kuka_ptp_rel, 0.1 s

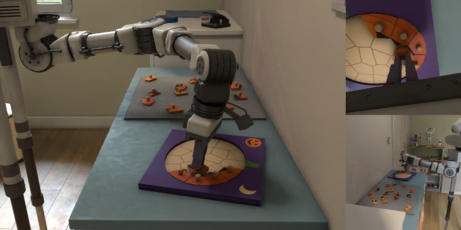R joints 23 100 96 65 72 95 -50, 577 -508 825, -12 9 -99, -62 -79 0, 10. Torso joints 506. Base. Camera 342 -1174 1229, 24 89 -38, 96 -26 -1

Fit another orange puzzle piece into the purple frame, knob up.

PTP_REL {A1 0.06, A2 -0.15, A3 0.10, A4 0.07, A5 0.09, A6 -0.17, A7 -0.09}
GRIP(0.0)
